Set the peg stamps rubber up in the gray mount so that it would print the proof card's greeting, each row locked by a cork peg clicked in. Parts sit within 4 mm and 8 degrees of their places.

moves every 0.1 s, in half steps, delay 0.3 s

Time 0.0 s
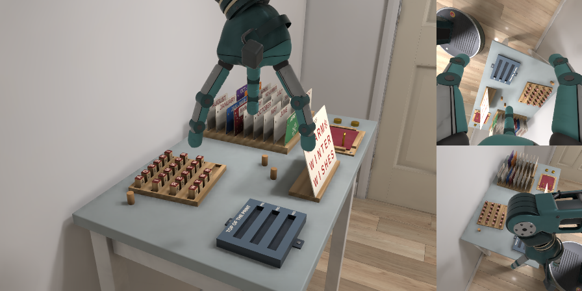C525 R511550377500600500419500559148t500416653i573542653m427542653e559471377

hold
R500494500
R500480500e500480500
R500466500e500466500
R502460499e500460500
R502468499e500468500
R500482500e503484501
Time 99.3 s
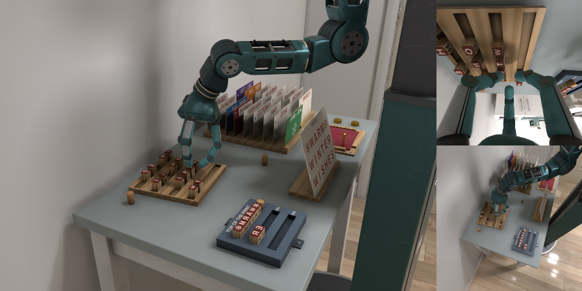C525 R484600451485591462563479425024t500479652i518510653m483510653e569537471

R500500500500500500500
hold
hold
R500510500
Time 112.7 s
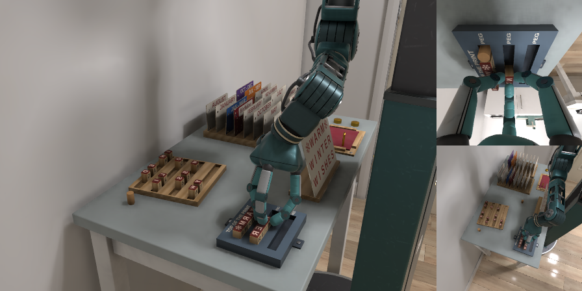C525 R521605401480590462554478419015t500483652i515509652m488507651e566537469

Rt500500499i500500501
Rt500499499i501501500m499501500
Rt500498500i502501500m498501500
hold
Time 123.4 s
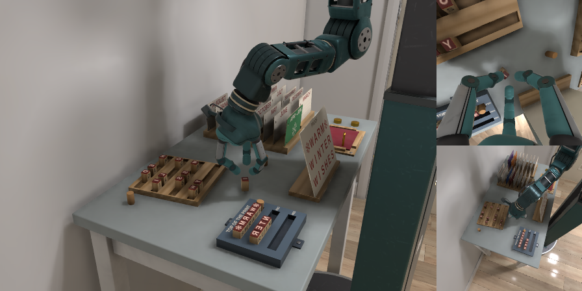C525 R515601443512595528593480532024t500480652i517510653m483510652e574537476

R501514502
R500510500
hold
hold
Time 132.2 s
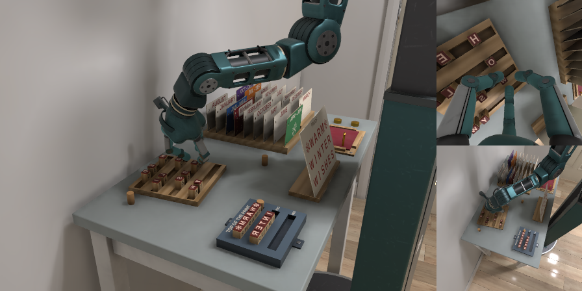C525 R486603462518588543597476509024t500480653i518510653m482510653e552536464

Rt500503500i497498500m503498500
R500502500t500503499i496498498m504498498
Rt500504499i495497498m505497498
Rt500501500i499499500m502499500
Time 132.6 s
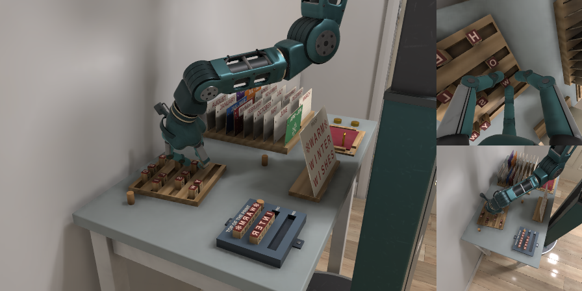C525 R486606462518588544597476509024t500480653i518510653m482510653e552536464

Rt500503499i497498499m503498499
hold
Rm504498498
Rt500503499
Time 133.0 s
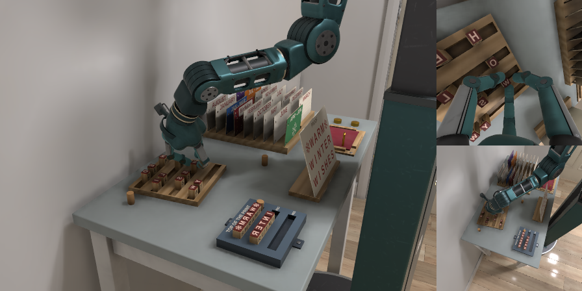C525 R486606462518588543597476509018t500482652i514508652m485509652e552536464

hold
hold
R500488500
R500476500
R500466500
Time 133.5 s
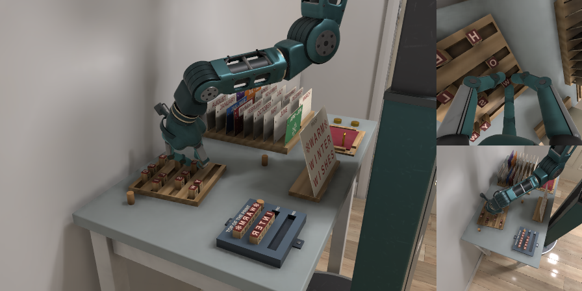C525 R486606462518588543597476509015t500483652i512507651m486508652e552536464

R503460498
R515468483500502500500
R531482460502502499500
R554490430502504499500
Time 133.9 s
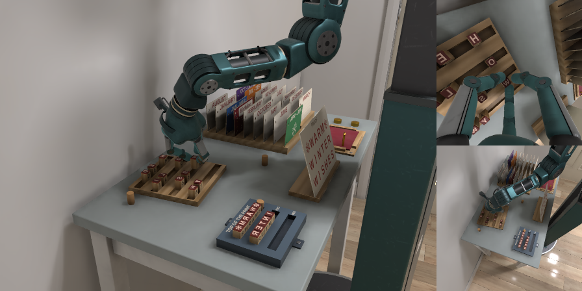C525 R485603462517588543597477509015t500483652i512507651m486508652e553536464

R572490406502506499500
R580492396501508497500
R581496394501508497500
R581500394501508497500
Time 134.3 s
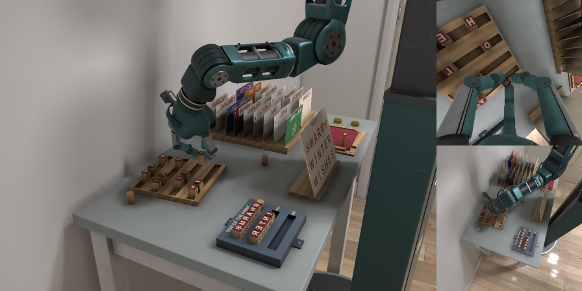C525 R492596454518588544597476507015t500483652i512507651m486508652e556536463

R581502394501508497500
R575506400501508497500
R568508411501508497500
R551508435
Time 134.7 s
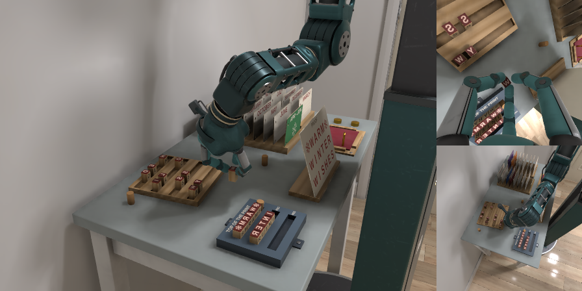C525 R510595431521588544597476502015t500483652i512507651m486508652e556536457

R529508461
R512504482
hold
R500500500
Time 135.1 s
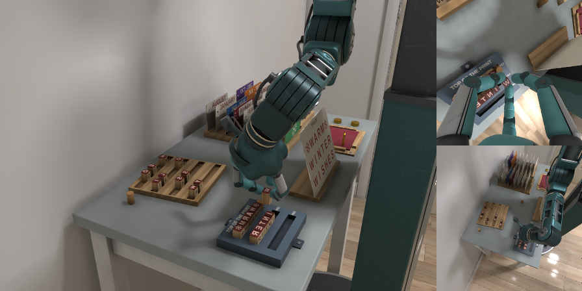C525 R525597412524587544597475497015t500483652i512507651m486508652e555533446

hold
R500502500
R501512502500502500500
R499522503500504500500
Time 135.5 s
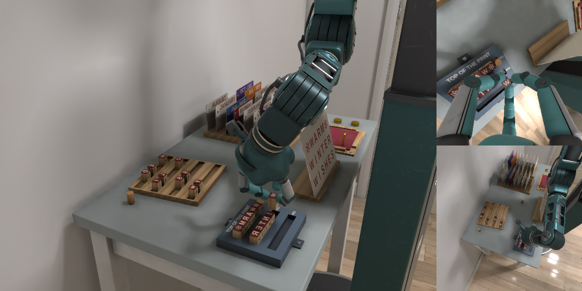C525 R526597410524587543597475497015t500483652i512507651m486508652e555532444

R499522503
R500518500
R500514500
R500512500
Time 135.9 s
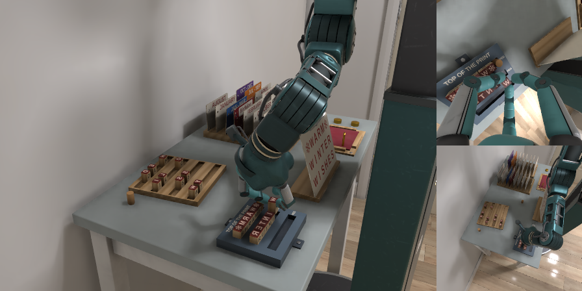C525 R526601410525587543597474495015t500483652i512507651m486508652e555532444

R500512500
R500512500
R498508497
R497506495
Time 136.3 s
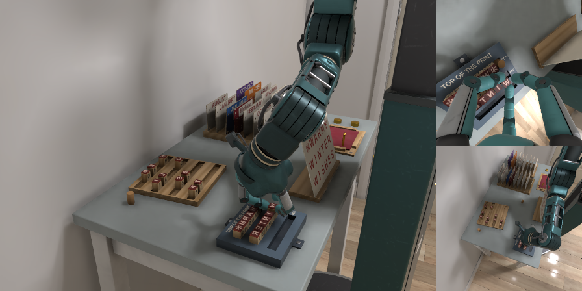C525 R526604410525587543597474495015t500483652i512507651m486508652e555532443

hold
hold
R500500500
hold
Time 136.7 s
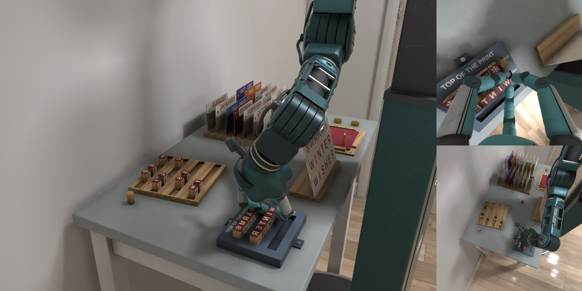C525 R526605410525587543597474496015t500483652i512507651m485508652e554531442

Rm503498499
Rt500501500m501499500
Rt500499500i501500500m499500500
Rt500498500i501501500m499501500
Rt500498500i502501500m498501500
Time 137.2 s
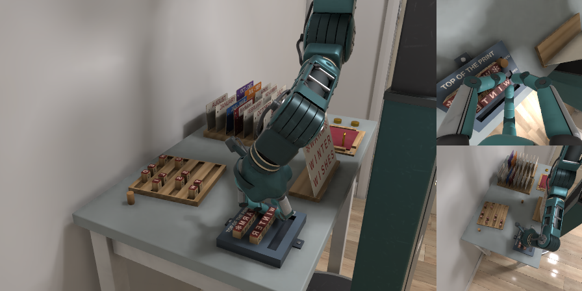C525 R526605409525587543597475495015t500483652i512507651m485508652e554531442

Rt500498500i502501500
Rt500498500i502501500
Rt500497500
Rt500495500i502501500m498501499
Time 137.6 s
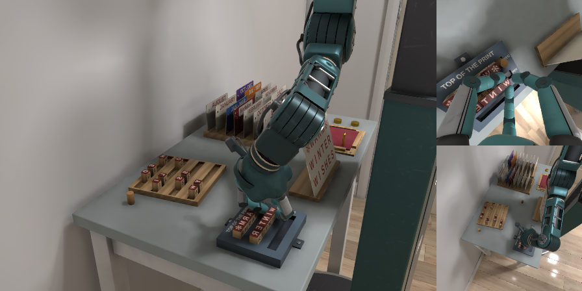C525 R526605409525587543597475495017t500482652i512507651m484509652e554531442

R500500500t500495501
R502498499
R500492500t500495502m499500500
R500488500
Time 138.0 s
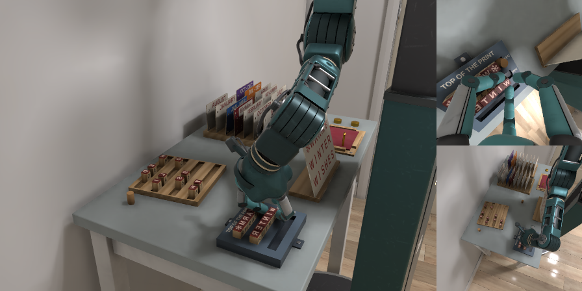C525 R526605409525587543597475495019t500482651i514508651m483510652e554531442

R500480500t500497501
R501474504t500500501i501500500
R501476523497508502500t500501500i502501501m500500501
R503480548493516504500i503502502
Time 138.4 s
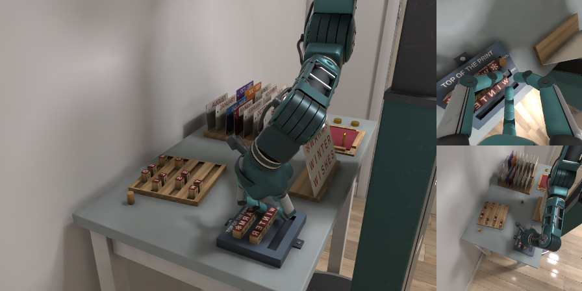C525 R526604409525587543597475495024t500478652i515509651m481511652e554532442

R504484586490528507500
R505486616487538509500i502501501
R507492633487544513500
R508498634488544515500i501501500
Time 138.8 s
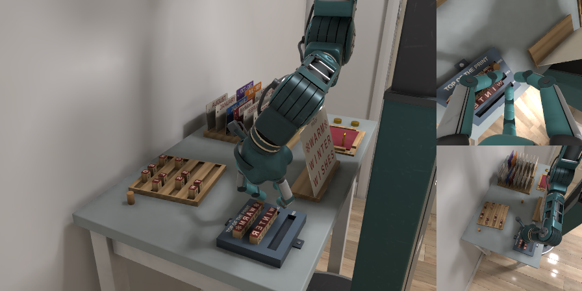C525 R527599414526589539597476490026t500477653i517510651m481511652e557534449

R508502631489544517500m499500500
R508506627492544517500
R507512618494542516500
R506516607496536515500
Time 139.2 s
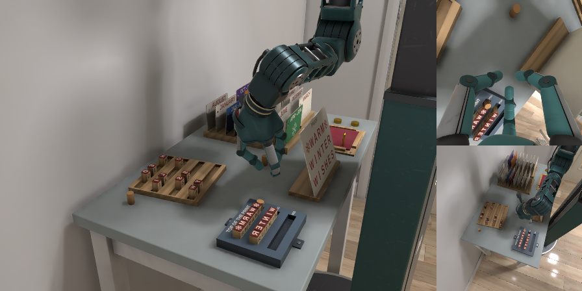C525 R528597441527594520591482463027t500477653i519511652m481511653e570537474

R504516579498526511500
R502516547498516508500
R500518522
R500516507
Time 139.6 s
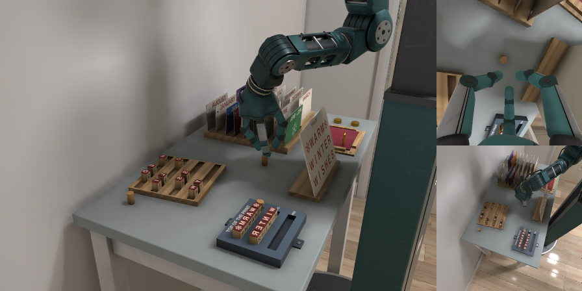C525 R529599464521597508579488439028t500477653i519511652m481511653e589533482

hold
R497502499
hold
hold
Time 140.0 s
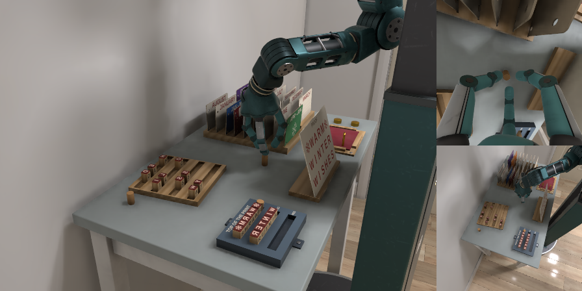C525 R530602473517598504572490432028t500477653i519511652m481511653e594532480

R503514498
R505526497
R503524498501500502500
R502516499
